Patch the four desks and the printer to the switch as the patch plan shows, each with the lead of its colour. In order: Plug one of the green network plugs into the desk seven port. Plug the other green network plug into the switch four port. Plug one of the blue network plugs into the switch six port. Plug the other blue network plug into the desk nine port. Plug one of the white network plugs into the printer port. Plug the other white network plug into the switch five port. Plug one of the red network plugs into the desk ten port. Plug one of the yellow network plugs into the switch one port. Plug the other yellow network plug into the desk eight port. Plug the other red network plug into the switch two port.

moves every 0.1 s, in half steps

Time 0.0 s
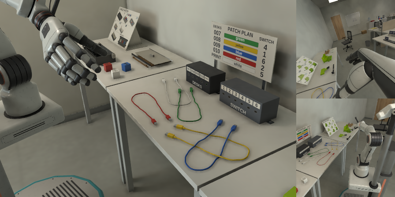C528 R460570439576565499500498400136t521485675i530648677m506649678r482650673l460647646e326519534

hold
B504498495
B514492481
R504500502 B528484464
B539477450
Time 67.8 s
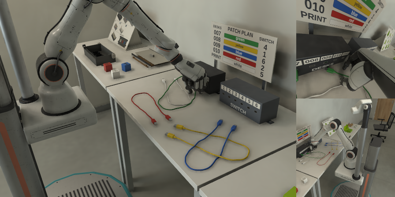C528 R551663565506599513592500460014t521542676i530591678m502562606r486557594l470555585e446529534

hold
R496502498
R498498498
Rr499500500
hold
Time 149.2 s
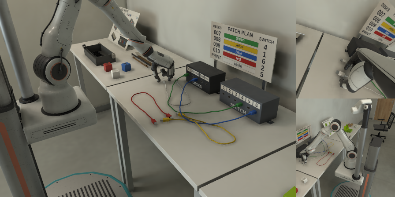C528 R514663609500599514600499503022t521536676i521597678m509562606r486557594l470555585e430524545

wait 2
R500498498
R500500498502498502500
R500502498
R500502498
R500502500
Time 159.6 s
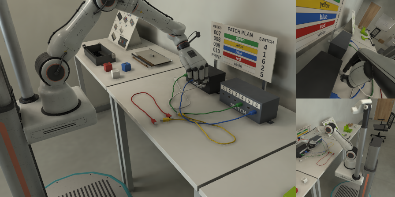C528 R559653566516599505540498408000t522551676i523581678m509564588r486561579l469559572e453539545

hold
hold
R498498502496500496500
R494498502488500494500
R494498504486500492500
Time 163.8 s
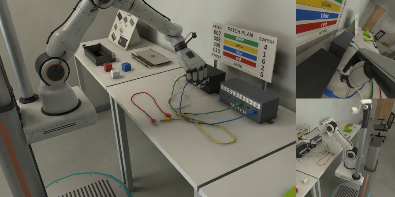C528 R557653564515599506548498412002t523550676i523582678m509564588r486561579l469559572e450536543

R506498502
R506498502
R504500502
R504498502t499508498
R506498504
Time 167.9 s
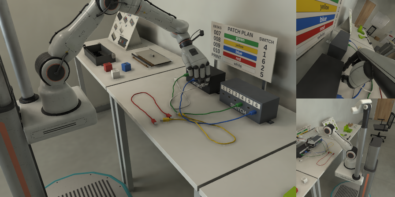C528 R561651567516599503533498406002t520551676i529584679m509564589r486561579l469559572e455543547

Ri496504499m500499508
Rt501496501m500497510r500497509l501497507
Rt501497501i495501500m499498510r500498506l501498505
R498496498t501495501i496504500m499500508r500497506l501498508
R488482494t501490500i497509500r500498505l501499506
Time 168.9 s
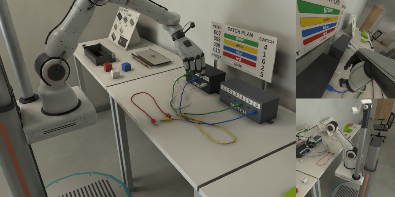C528 R553640571515599505548498412023t521535677i522597678m509562605r486557592l470555584e445532543

R466470530500464502500
R468474532500464504500
R468480532500464504500
R470482534502462502500
R472484536502462502500
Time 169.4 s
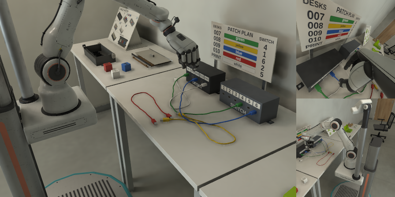C528 R544634580510599509575499434023t521535677i522597678m509562606r486557594l469555585e434524539

R472486534502464502500
R474490534502464500500
R474492534502464500500
R474494534502464500500
R476498534502464500500
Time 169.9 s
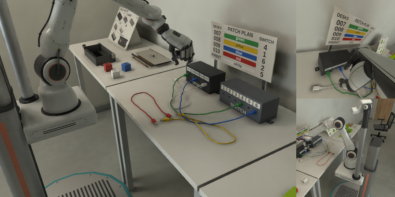C528 R537632590505599512593499463023t521535677i522597678m509562606r486557594l469555585e428520535

R478502534502464500500
R480506534502464500500
R484510530502466500500
R486514526502468500500
R492516516502476500500
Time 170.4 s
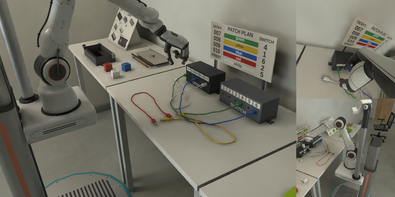C528 R532635599501599513600500496023t521535677i522597678m509562606r486557594l469555585e426519534

R496516508502484500500
R498510502502492500500
hold
hold
hold
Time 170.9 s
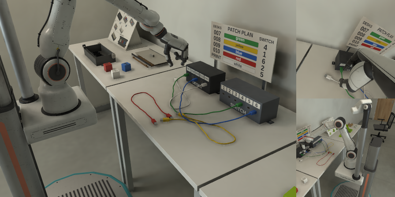C528 R532637601500599514600499503023t521535677i522597678m509562606r486557594l469555585e427519534

hold
hold
R498500496
hold
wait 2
R484490500500502500500
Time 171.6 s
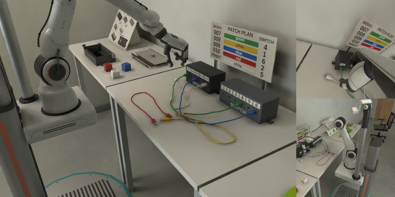C528 R531637601500599514600500503023t521535677i522597678m509562606r486557594l469555585e427519534

R468486500500506500500
R460496506500508500500
R460514512500510500500
R470538520500512502500
R480556522500514502500
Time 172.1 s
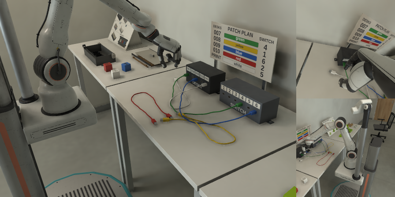C528 R523642604501599514600500493023t521535677i522597678m509562606r486557594l469555585e424518535

R496574526500512502500
R510576524500510500500
R518570520
R520554516
R518540510
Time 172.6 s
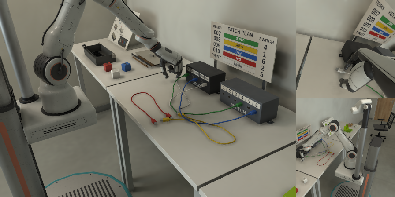C528 R526660610501599513599501487023t521535677i522597678m509562606r486557594l469555585e434527547

R514526504
R508510500
Ri499500500
hold
hold
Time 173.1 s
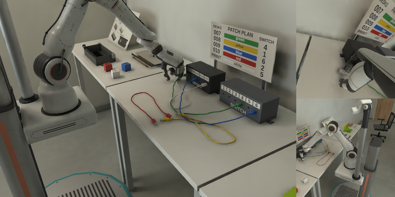C528 R527663610502599514599500488023t521535677i521597678m509562606r486557594l469555585e436529549

hold
hold
R500498500
hold
R500496498
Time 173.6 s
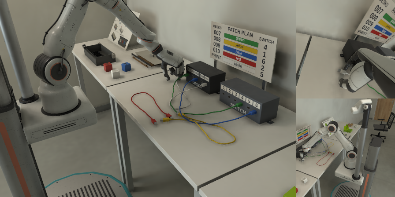C528 R527663611502599514599500488023t521535677i521597678m509562606r486557594l469555585e436529549

hold
hold
hold
R500500496500502500500
R500500492
R500502488500502500500
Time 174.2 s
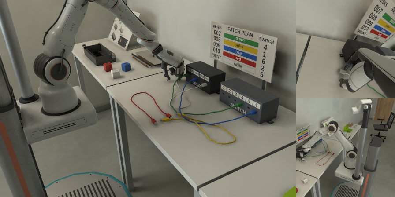C528 R528662610502599513599500487023t521535677i521597678m509562605r486557594l469555585e436529549

R500498498500500500500
hold
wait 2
R498498498
hold
Rt500501500i500498500
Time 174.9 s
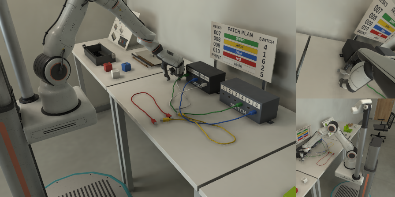C528 R528662610502599513599500487023t521535677i521597678m509562605r486557594l469555585e436529549

R502498498t500507500i500494500
R506496496t500511500
R508496496t500506500i500494500
R508496496t500504500i500494500
R506498496t500500499i500496499
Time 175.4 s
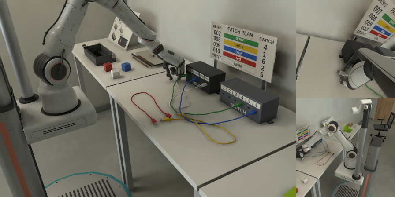C528 R529662610502599513599499487009t521544677i522589679m509561604r486557594l469555585e437529549

Rt501508498i501491497m500501499r500500498l501501498
Rt501515496i502485495m500500496r500500496l501501496
Rt501518495i503483495m500500495r500500496
Rt501514496i503487496m500500495r500500496l501501496
Rt500506498i501494498m500500495r500500496l501501496
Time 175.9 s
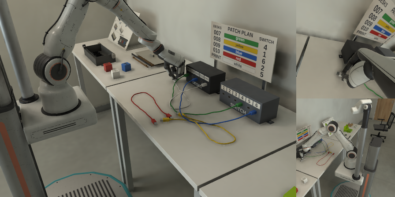C528 R530662610502599513599500487000t523558673i525575674m509561599r486557588l470557580e437530549

Rt500498501i499502501m500500496r500500496
Rt499492503i498508503m500500496r500501496l500501497
Rt499489504i498511504m500500504r500500504l500499503
Rt499489503
R498502498t499491502i499505501
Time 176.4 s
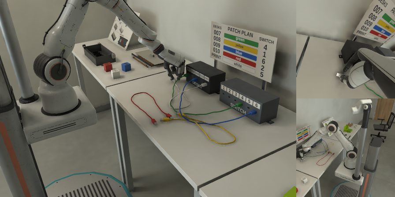C528 R529662610502599513599500487005t521548677i522586678m509561600r486557590l470556581e437529549

Rt500493501m500500503r500500503l500500502
Rm500500504r500500503l500500503
R500498498t500499500m500501504
Rt500503500m499501505r499500502
R500498498m499502505l500499501
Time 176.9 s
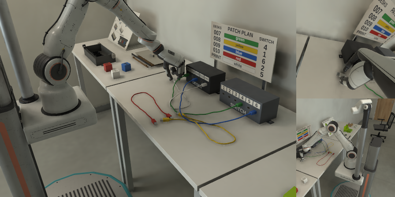C528 R529662610502599513599500486008t521544677i522587678m509560604r486557593l470556584e437530549

R496498498t500503499m499502505
R492498498m500503503
R488498498m500502501
R486500496m500500499
R484502496m500499498l501500500
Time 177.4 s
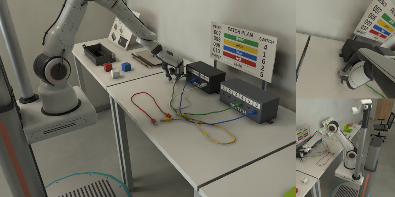C528 R527662609502599513599500487007t521547676i522586678m509563607r486557593l469555584e436529549

R486500498
R486500498
R488502498
R492502498
hold
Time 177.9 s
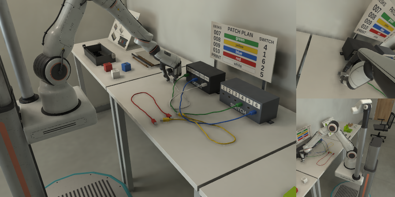C528 R524663610502599513599500487007t521547676i522586678m509562606r486557594l470555584e435528549

hold
hold
Rt500497500i499503500
R502498498t500495500i499505500
Ri499505500
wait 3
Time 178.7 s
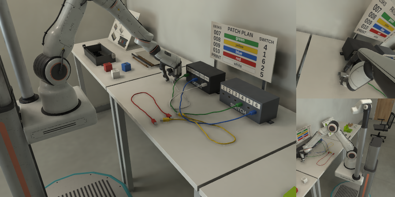C528 R524663610502599513599500487013t521542676i522590678m509562606r486557594l470555584e435528549

R502496494500494500500
R502496492500488500500
R502498490502486500500i500501500
R500500492502486500500
R500498492502486500500
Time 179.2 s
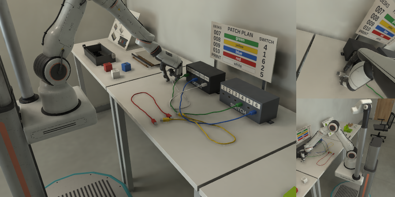C528 R525663608500599514600500496014t521542676i522590678m509562606r486557594l470555584e435527546

R500498492500486500500i500501500m499500499
hold
hold
Ri500501500
Rm499499500
R498498498502498500500i500501500
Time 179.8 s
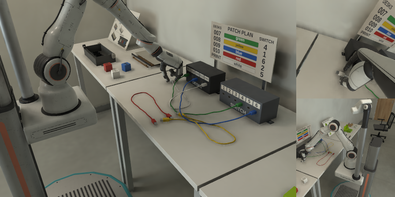C528 R525663608499599514600500503014t521542676i523590678m508563606r486557594l470555584e436527545

Ri501501500
R498500498500498498500m499500499
R498502500
R498504498i501501500m498500500
R500504498
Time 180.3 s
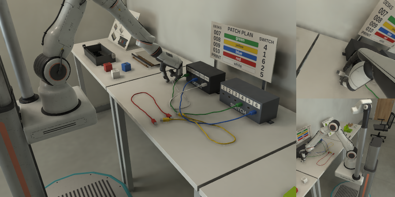C528 R525664608500599514600499504013t521542676i524590678m507562606r486557594l470555584e436527545

R500504498i501502501
R498498498i501502501
Rm499499499
Rt500500501
R500498498i501500500m499500500
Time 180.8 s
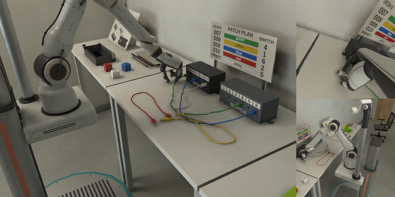C528 R525664608500599514600500504014t521542677i526591678m505562605r486557594l470555584e436527545

Rm499500500
Rm498500500
Rt501503500i499500500m499500500
Rt500506500i499498500
Rt500507500
R500502498t500507500i500497500m499500500
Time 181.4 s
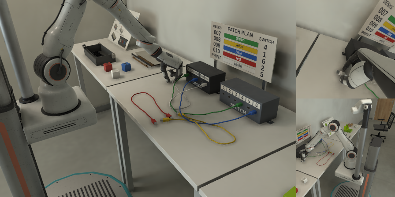C528 R525664608500599514600500504008t521547677i527590679m504562605r486557594l470555584e436527545

Rt500506499i501495499
Rt500507499m498500500
Rt500507499i501496499
Ri501498500
Rt500500499i499502500m501500500
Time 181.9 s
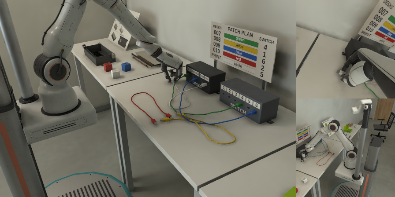C528 R525664608500599514600500504000t521553677i530586678m502562605r485557594l470555585e436527545

Rt500506498i498495498m502500499r500500499l500500499
Rt501514495i498487495m503499496r500500496l501500496
Rt502520493i500482493m502499495
Ri500483494m502500495r500500496l501501496
Ri499483494m502500495r500500496l501501496
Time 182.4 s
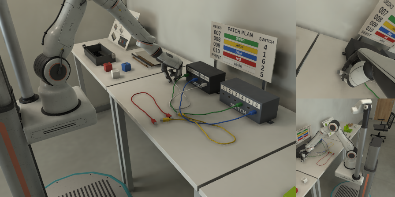C528 R525664608500599514600500504000t520555675i528585677m506561599r486557589l470556580e436527545

Rt503512496i497489496m502500496r500501496
Rt503505499i497494499m501500496r500501496l501501497
Rm501500496r500501496l500501497
R498498498t503507498i499492498m501500496r500501496l500501497
Rt503510497i500490497m501501496r500501496l500501497
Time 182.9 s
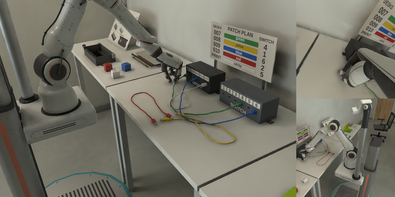C528 R525664608500599514600499504000t520554676i524585678m508561593r486558583l470558575e436527545

Rt503513496i500489496l500501497
Rt502507498i499494498m501501497r500502498l500501498
Ri500494498m500501498l500501499
Rt501502499i501498499m500501500r499500500l500500501
R500498498t500499500i501500500m499499502r500499501
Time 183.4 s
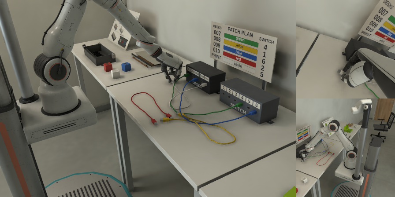C528 R525664608500599514600499504000t520553676i523586677m509563590r486559581l469559573e436527545

R500496498t500499500i501501500
R498494498t500498500i500502500m500499501
R488486492t500498500i500502500
R474476486t500494500i499505500m500500501r500499501l501499501
R460460478t501486500i499511500m500498505r500499503l501498505
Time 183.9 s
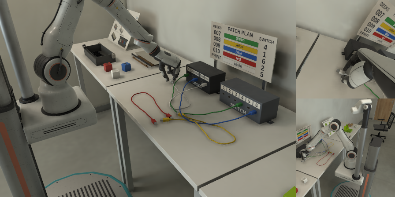C528 R521660606500599514600499504006t519548676i523590677m509562592r486558582l469558574e433525543

R450450470t501486501i498510501m500500510r500499508l500499505
R442440462t501490501i498505501l500499504
R436436458m500500505r500499505l500500502
R438434454500500500500t501499500m500500503r500500503l501500502
R446436452m500500503r500500503l501500502
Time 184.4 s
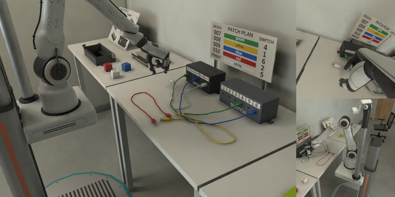C528 R506643595502599515600497503022t521536677i521598679m509560602r486557591l469557580e415514529

R476448454l500500502
R512468462m500501503r499500503l500500502
R548504486l500500502
R570532512
R574544526498500502500l501499502
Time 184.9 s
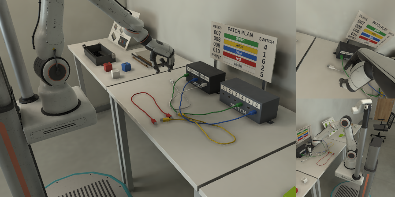C528 R515643592500599514600499504022t521536677i521598678m509561605r486557594l469557583e415514526

R566540526500500502500
R552530522
R538520514
R520506508
R508498502
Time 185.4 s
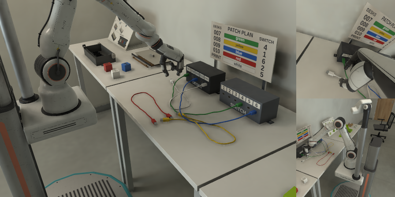C528 R525649596499599514600501504022t521536677i521598678m509561605r486557594l470556584e428519535

hold
hold
R488484496500500498500
R476466492
R462446488500500496500
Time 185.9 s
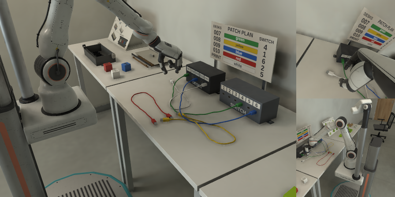C528 R522644596501599514600499504022t521536677i521598678m509561605r486557594l470556584e425518533

R452442488500502498500
R448450500500504500500
R454470516500504502500
R484518528500504504500
R518562534
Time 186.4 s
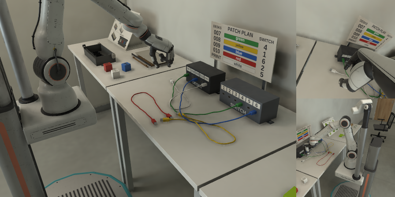C528 R514639599502599515600498500022t521536677i521598678m509561605r486557594l470556584e415514528

R536586534498502504500
R540584530
R538572522
R532562516
R524546510
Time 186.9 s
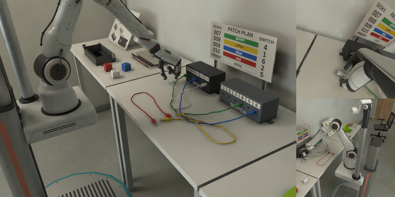C528 R523660606500599513600500500022t521536677i521598678m509561605r486557594l470556584e432524543

R516530506502500498500
R508512504
R502502500
hold
hold
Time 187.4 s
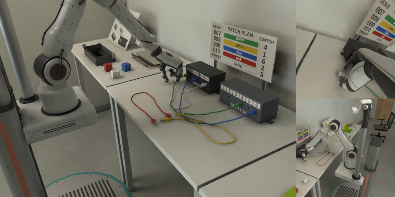C528 R525663607500599514600500500022t521536677i521598678m509561605r486557594l470556584e435527545

hold
R500500498
R500502500500498500500
R500504500
hold
R498502498
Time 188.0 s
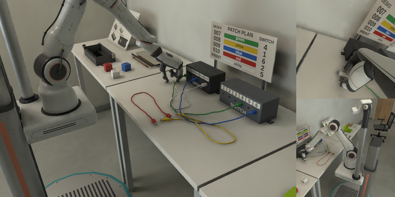C528 R525664607500599514600500501022t521536677i521598678m509561605r486557594l470556584e436527545

R498502498
R498504498
R500498498t500499500
hold
hold
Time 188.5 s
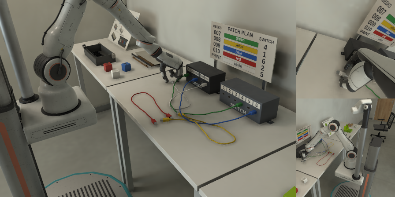C528 R525664607500599514600500501023t521536677i521598678m509561605r486557594l470556584e436527545

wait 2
R498498498
Rt500505500i500493499
hold
R498500498i500494500
Rt500504500i500496500
Rt500504500i500496500
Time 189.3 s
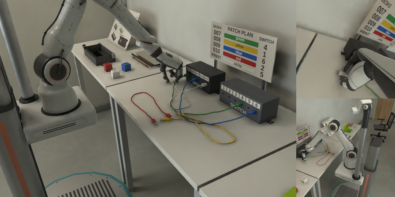C528 R525664607500599514600500501015t521540677i522591678m509561605r486557594l470556584e436527545

R500500498t500504500i500494500
Rt500505500
Rt500505500i501495500
Rt500505500i501494500
Rt500506500
